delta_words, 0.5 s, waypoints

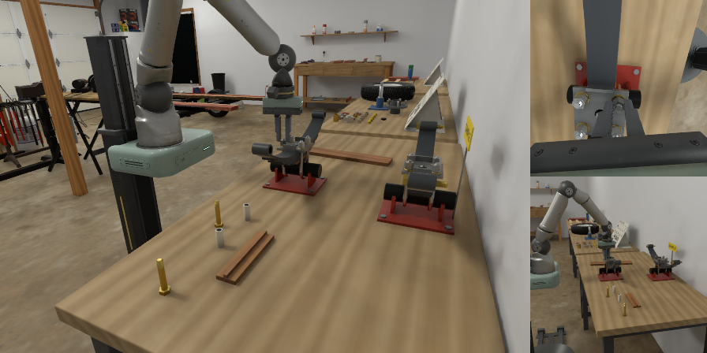R 46 256 961, 0 100 0, -96 0 28, 16. Base. Camera 1216, -1 37 93, 100 3 0

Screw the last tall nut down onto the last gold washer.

R down 1 cw 61 close 16 B500500500
